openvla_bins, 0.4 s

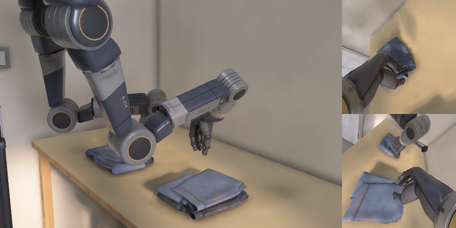R 89 102 1139, -2 97 25, -46 -23 86, 27, tips 15 26 125, 21 68 125, 4 68 125, -13 68 122, -27 70 109. L -99 144 1383, 1 98 22, 60 17 -78, 23, tips 15 -28 125, 21 -67 126, 4 -66 126, -12 -66 122, -28 -68 110. Base. Camera 533, 1 -97 -24

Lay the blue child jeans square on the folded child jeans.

128 128 128 128 128 128 70 128 128 128 128 128 128 128 128 128 128 128 128 128 128 128 138 121 112 110 131 116 63 128 128 128 128 128 128 128 128 128 128 128 128 128 128 128 128 128 128
